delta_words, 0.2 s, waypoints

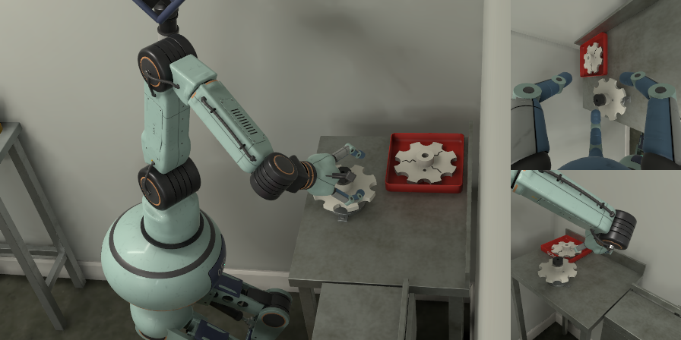R 14 1210 1304, 61 58 54, -51 81 -29, 80, tips 0 -48 147, 42 24 146, -42 24 146. Camera 1425, -11 66 74, 99 16 0

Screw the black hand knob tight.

R down 1 away 1 tipaway 0t500500500i500500500m500500500
